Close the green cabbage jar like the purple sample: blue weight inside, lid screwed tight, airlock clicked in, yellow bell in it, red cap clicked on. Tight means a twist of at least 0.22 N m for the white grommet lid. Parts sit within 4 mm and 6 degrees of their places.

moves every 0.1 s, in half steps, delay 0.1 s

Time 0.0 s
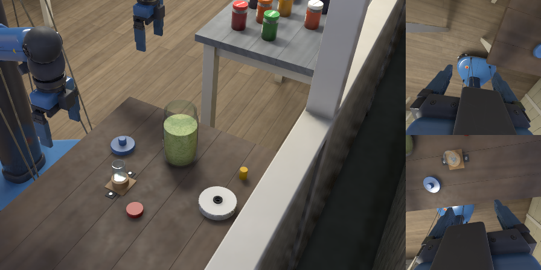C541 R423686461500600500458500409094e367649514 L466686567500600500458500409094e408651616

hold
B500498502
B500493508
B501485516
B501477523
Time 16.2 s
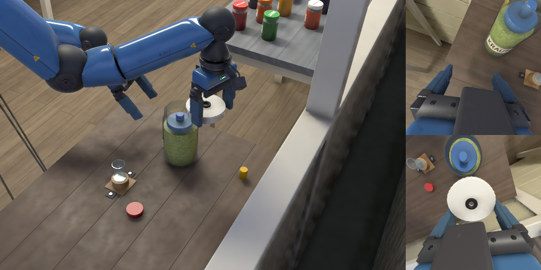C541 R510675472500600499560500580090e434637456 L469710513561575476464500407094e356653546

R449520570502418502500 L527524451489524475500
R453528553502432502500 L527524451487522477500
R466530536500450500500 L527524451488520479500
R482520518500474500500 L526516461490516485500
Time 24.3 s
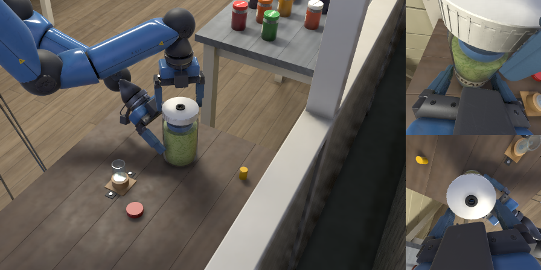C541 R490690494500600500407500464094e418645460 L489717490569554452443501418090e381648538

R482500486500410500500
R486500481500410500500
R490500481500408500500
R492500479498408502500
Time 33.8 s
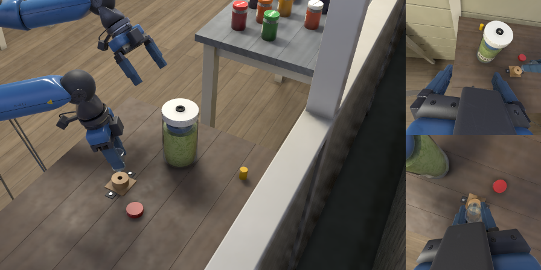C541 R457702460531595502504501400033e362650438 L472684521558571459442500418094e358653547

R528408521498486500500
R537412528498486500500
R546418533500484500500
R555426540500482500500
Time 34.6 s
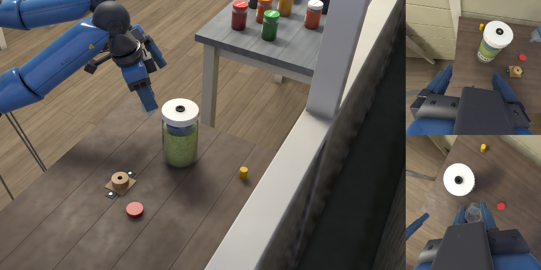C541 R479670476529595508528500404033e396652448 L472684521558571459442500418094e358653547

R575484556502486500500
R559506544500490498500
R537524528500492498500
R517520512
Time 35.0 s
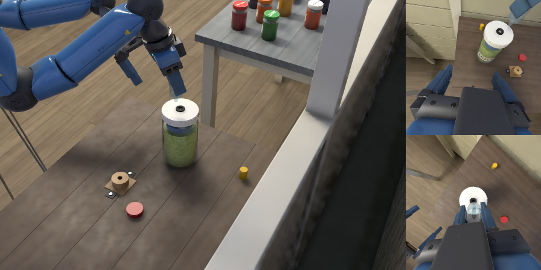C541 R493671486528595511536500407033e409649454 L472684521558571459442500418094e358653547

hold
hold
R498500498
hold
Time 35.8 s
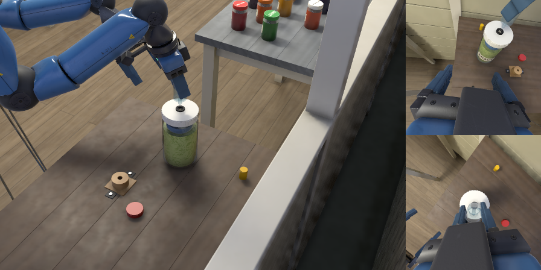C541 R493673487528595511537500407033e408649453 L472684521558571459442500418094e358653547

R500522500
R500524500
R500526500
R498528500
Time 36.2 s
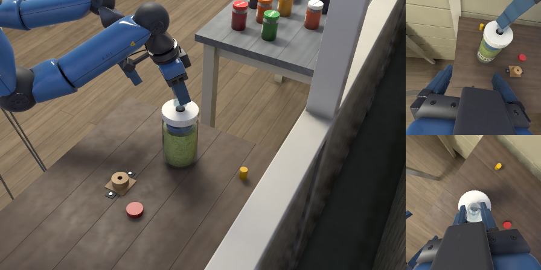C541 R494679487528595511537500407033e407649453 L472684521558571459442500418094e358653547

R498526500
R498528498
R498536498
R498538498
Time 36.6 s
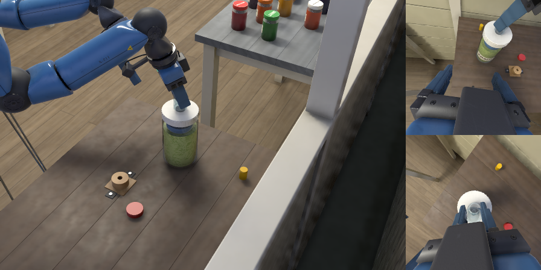C541 R494680487530595512536500407033e406650452 L471684520558570459442500418094e358653547

R498536498
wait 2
R498516498
R498498498
R498494498
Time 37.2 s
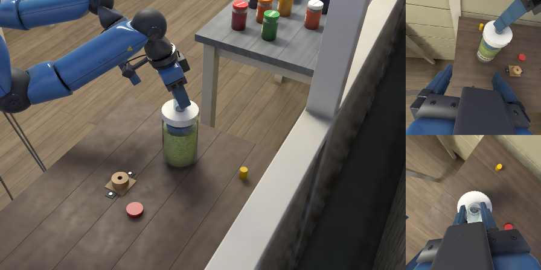C541 R494680487530595512536500407033e406650452 L471684521558571459442500418094e358653547

hold
hold
hold
R498494500
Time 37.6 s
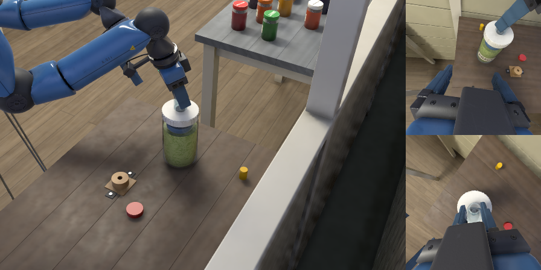C541 R494680487528595512537500407033e406650453 L472684521558571459442500418094e358653547

hold
R498494500500500500513
hold
hold
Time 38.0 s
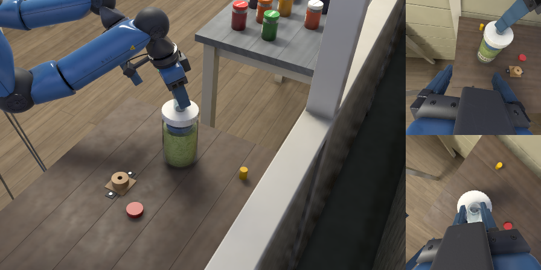C541 R494680487528595511537500407033e406650453 L472684521558571459442500418094e358653547

hold
R500502500
hold
hold
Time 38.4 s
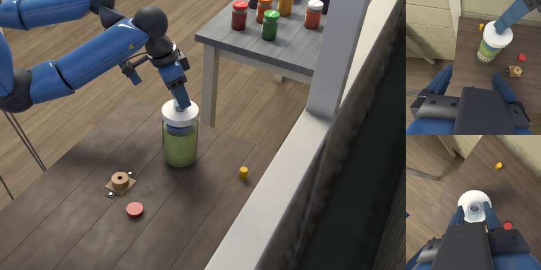C541 R493679487528595511537500407046e406650453 L471684521558571459442500418094e358653547

hold
hold
hold
hold
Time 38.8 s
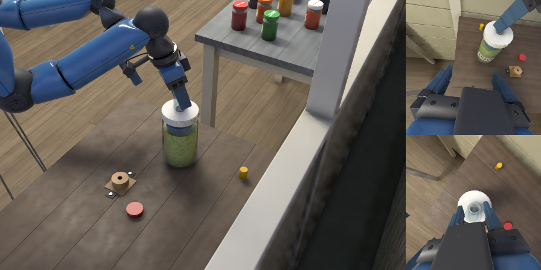C541 R493680487528595511537500407046e406650453 L472684521558571459442500418094e358653547

R500478500
R502458500
R511450505502500496500
R523454510503500492500 L500500500
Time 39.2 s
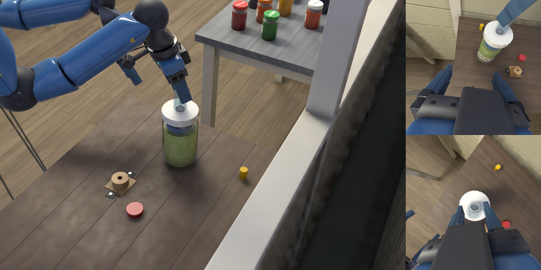C541 R495672487530595512537500407046e409649454 L472684521558571459442500418094e358653547

R544466517506500483500
R561480522508500477500
R557494522508500479500
R544502517506500483500
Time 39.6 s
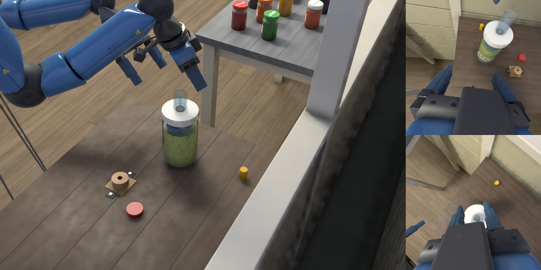C541 R506667491543589517537500407046e413647455 L472684521558571459442500418094e358653547

R523504510505500489500
R506500503
hold
hold
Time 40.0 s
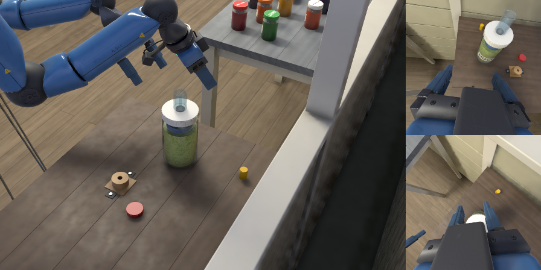C541 R509668493547587518537500407046e413647455 L472684521558571459442500418094e358653547

hold
B505504500
B513511498
B520516497
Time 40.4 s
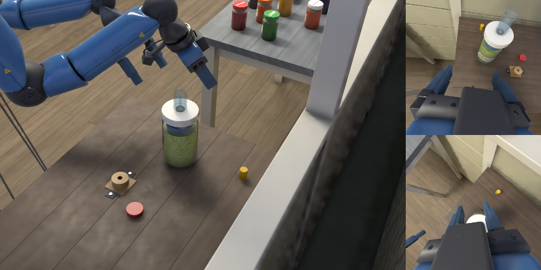C541 R510667494547586519536501407046e414647458 L473684522558571460442501418094e360653549

B521517497
B516513498
B507506499
hold
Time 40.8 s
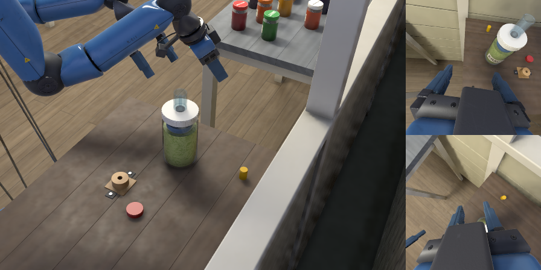C541 R517669503546587517536500407046e419647465 L480685532557571458442499419094e366653557

hold
hold
hold
hold
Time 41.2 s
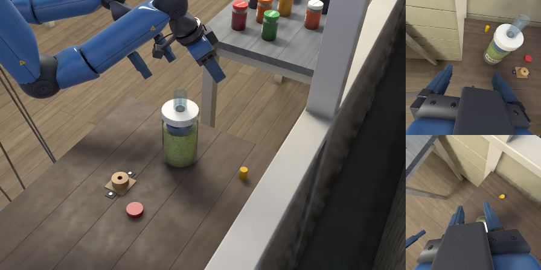C541 R514667499547586518536501407046e419647464 L477684528558571459442501419094e365653556

hold
hold
hold
hold
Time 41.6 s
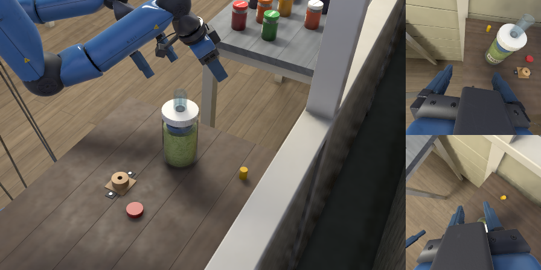C541 R516668501547587518536500407046e419647464 L479685530557571459442500419094e365653556

R513510472
R533526452498502502500
R545542436498502504500
R550556428499502506500
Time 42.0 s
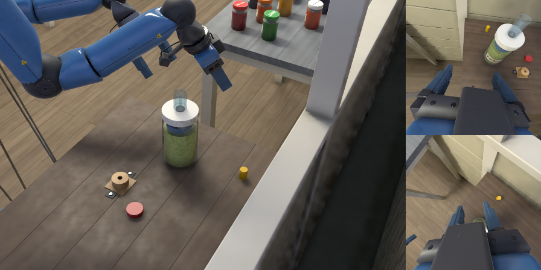C541 R521673492545587517535500406046e421647462 L478684529558571459442500419094e365653556

R550566426499504506500
R544570430496504504500
R537578437496502504500
R532588446497502506500
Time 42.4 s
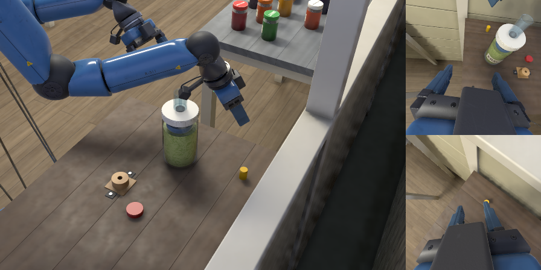C541 R531687478542589515533500406046e426645459 L478684529557571459442500419094e365653556

R525594459499504506500
R521598469498504504500
R512590480496502502500
R505572491498502502500
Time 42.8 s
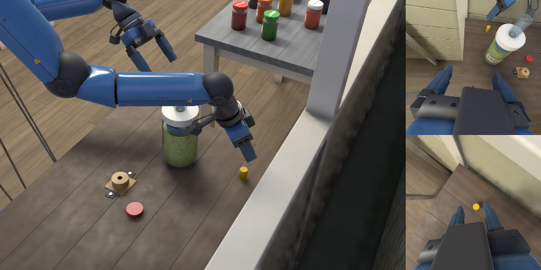C541 R536711469538592513531500405046e435641456 L478684529557571459442500419094e365653556

R500540498
R498510500
hold
hold
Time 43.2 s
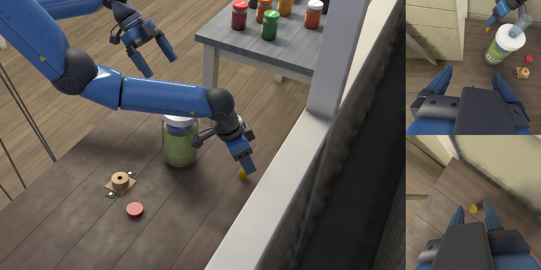C541 R536716468538592512530501405046e437639456 L478684529558571459442500419094e365653556

hold
hold
R500500502
R500500502
hold
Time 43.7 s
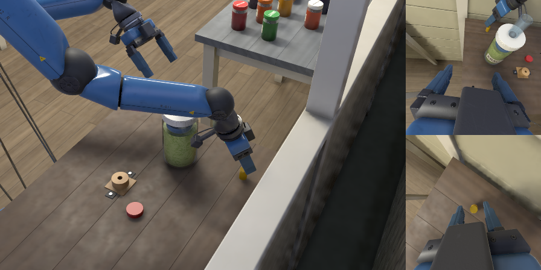C541 R536716469538592512530501405046e437639456 L478684529557571459442500419094e365653556

hold
R502508502498500500500
R502516504
R502518502
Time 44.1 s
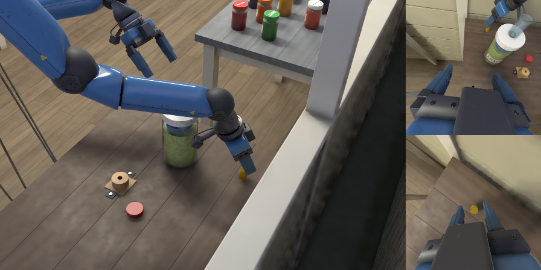C541 R536718469537592512530500405046e439638457 L478684529558571459442500419094e365653556

R500518500500500500473
R500514500
R500508500
hold
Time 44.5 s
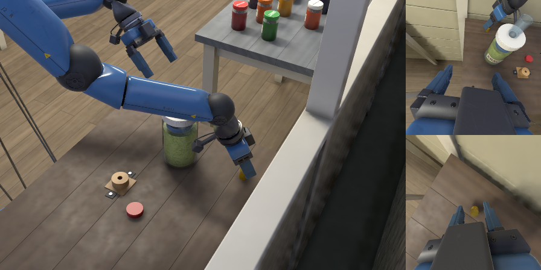C541 R537721469537592512530500405038e441637457 L478684529558571459442500419094e365653556

hold
hold
R500500500
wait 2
R498470500
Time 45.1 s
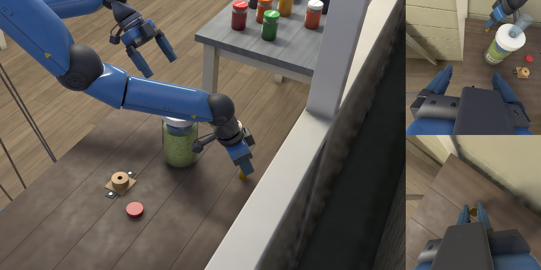C541 R537721469537592512530500405020e441637457 L478684529558571459442500419094e365653556

R496438498
R486414498
R473402497
R461400496
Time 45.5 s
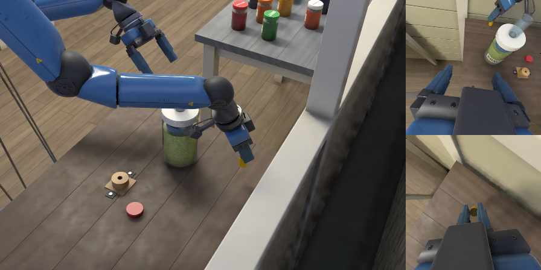C541 R534703469538592512530500405020e432642456 L478684529557571459442500419094e365653556

R453404497
R448408500
R442412503
R435416510
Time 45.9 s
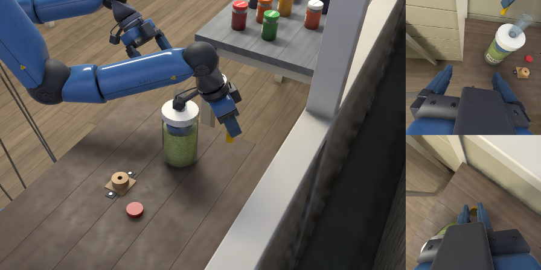C541 R524685468538592512530500405020e425646456 L478684529557571459442500419094e365653556

R432420518500498502500
R429426527
R428432537
R429440551
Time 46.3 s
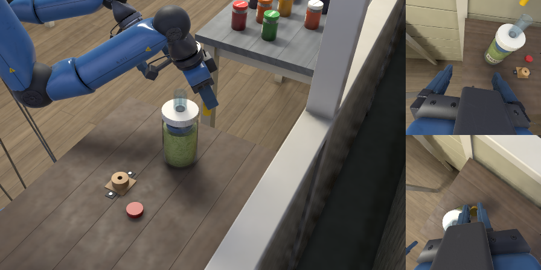C541 R507666474538592512531500405020e415649457 L478684529558571459442500419094e365653556

R433454560
R446482555
R463508543
R481512524
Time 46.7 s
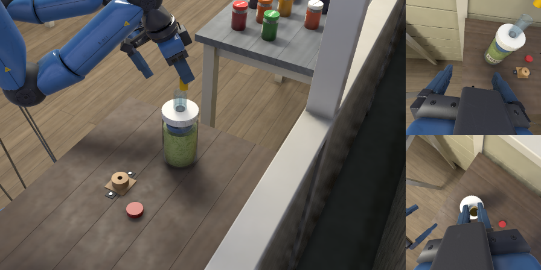C541 R495661485537592512531499405020e409651459 L478684529558571459442500419094e365653556

hold
hold
hold
R500508502502500500500
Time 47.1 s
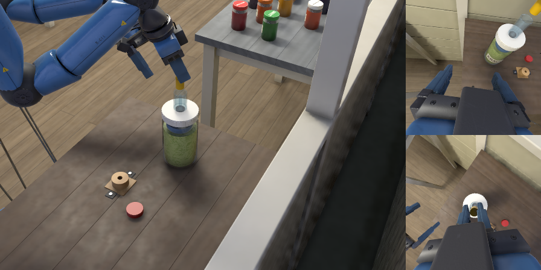C541 R494661486537592512531500405020e408651459 L478684529558571459442500419094e365653556

R500518502
R500530502
R500540500500500500509
R498536500
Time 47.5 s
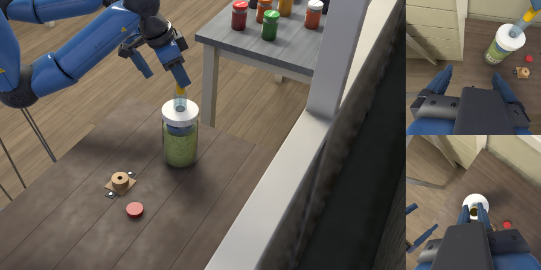C541 R494667487537592513531501405020e407651458 L478684529558571459442500419094e365653556

R500524500
R500512500
hold
hold
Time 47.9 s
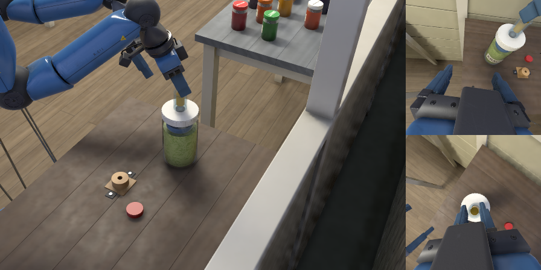C541 R494671487537592513531501405029e404652458 L478684529558571459442500419094e365653556

hold
hold
hold
R498498498
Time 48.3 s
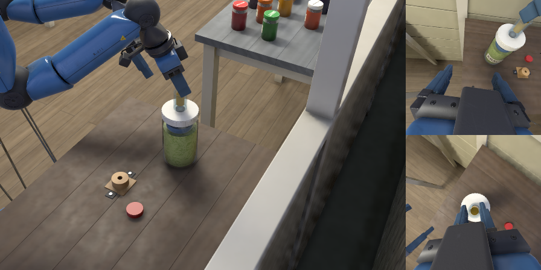C541 R494671487537592513531501405029e404652458 L478684529558571459442500419094e365653556

hold
hold
hold
hold
R500496498500502500538
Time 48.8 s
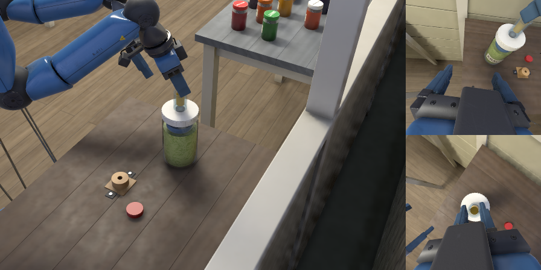C541 R494671487537592513531501405029e404652458 L478684529558571459442500419094e365653556

R497474490500508500500
R489456477500516500500
R474468451500526500500
R463490428498532500500
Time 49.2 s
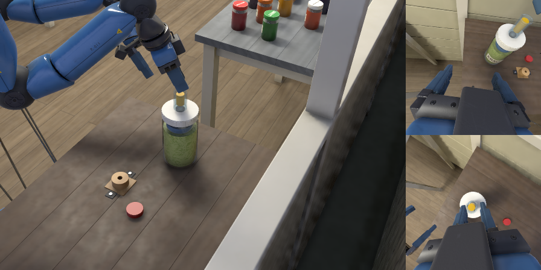C541 R492665483538592509522501402039e404652458 L478684529557571459442500419094e365653556

R461510424498536500500
R463522428500538500500
R466530435500538498500
R469534441500538498500
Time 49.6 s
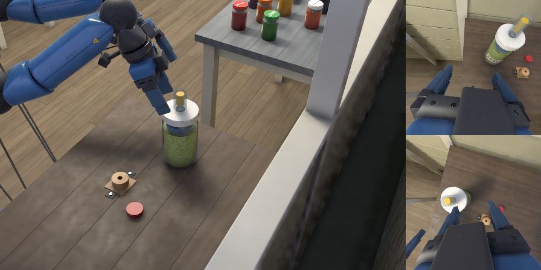C541 R483669465539592497491500400067e391653453 L478684529558571459442500419094e365653556

R471538445500538500500
R474542447498536500500
R474546449498536500500
R474548453500538500500
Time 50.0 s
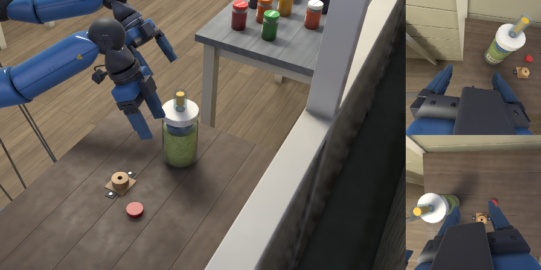C541 R477678453537592485463500407067e381652452 L478684529558571459442500419094e365653556

R475552457500538500500
R477554460498538500500
R480556464498538500500
R482560466500536500500
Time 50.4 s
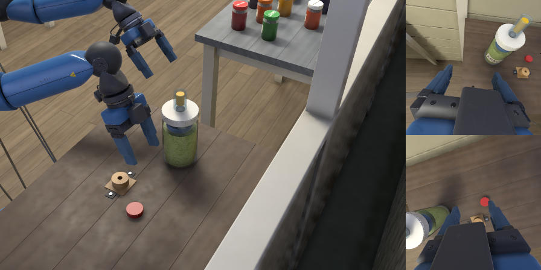C541 R472691444531592475437500422067e376652452 L478684529558571459442500419094e365653556

R482566470500536498500
R483570474500538498500
R486576480500538500500
R490580483500536500500
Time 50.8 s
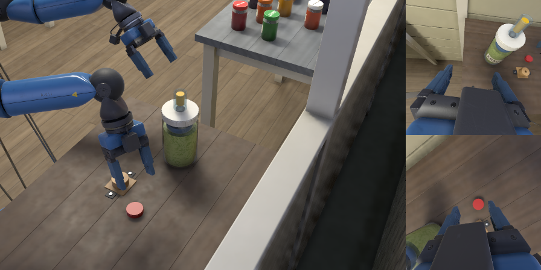C541 R468707438523592467417500444067e375652452 L478684529558571459442500419094e365653556

R493576489500532500500
R493566493500526500500
R496538498500514500500
R500510500
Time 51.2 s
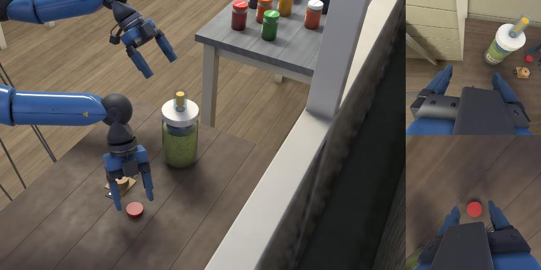C541 R467720436516592463408500460067e379652452 L478684529557571459442500419094e365653556

hold
hold
R500508498
R500516496
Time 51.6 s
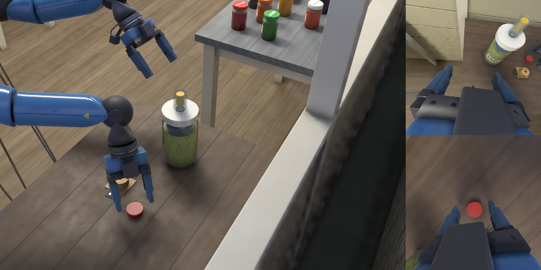C541 R467721436516591463408500460067e379652452 L478684529558571459442500419094e365653556

R500522496
R502522498500498498460
R500518500500498500460
R500512500500500500460
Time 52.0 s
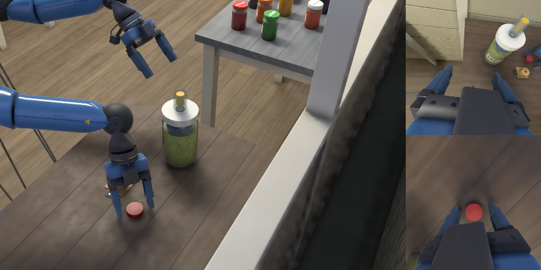C541 R467726435517591463408500460067e380652453 L478684529557571459442500419094e365653556

R500506500
R500502500500500500460
R500500500500500500460
R500498500500500500490
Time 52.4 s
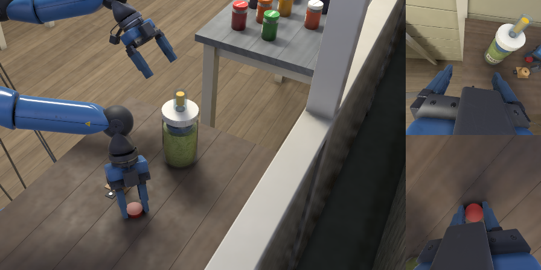C541 R467727435516591463408500460041e380652453 L478684529558571459442500419094e365653556

R500498500500500500490
R500500500500500500490
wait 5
R500468502500494500500
R502436504500488500500
R505416507500478500500
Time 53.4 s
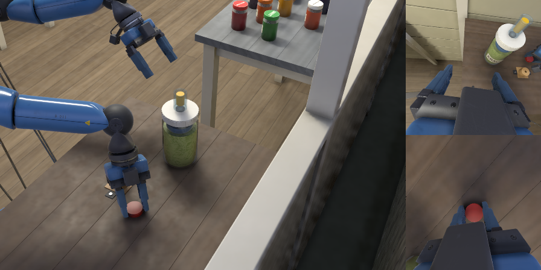C541 R467724435517591463409500458041e379652453 L478684529557571459442500419094e365653556

R508404513498468500500
R513404523498462500500
R515412528500462500500
R520418532500462500500
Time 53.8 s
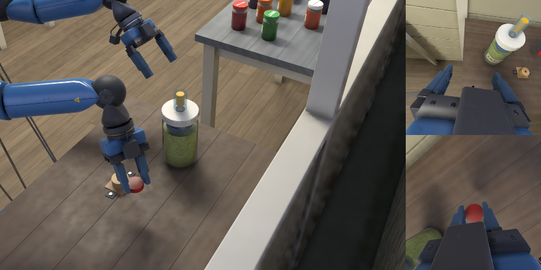C541 R470702439526591468423500436041e374652452 L478684529558571459442500419094e365653556

R522426536500462502500
R523430542500462502500
R524434548500464500500
R526440551500464500500
